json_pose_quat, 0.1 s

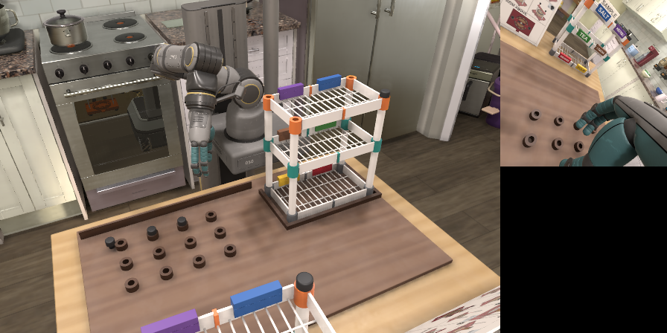R 463 -273 180, 1 0 -100, 82 -57 0, 42, tips 13 12 105, 20 66 106, 5 67 106. Base. Camera 1145 -474 663, -75 33 -57, 43 90 -3
{"arm": {"position": [0.463, -0.273, 0.180], "rotation": [0.002, 0.886, 0.464, 0.002], "gripper": 0.042, "thumb": [0.013, 0.012, 0.105], "index": [0.020, 0.066, 0.106], "middle": [0.005, 0.067, 0.106]}, "base": [0.000, 0.000, 0.000]}

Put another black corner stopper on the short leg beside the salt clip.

{"arm": {"position": [0.452, -0.314, 0.124], "rotation": [-0.003, 0.907, 0.421, 0.002]}}
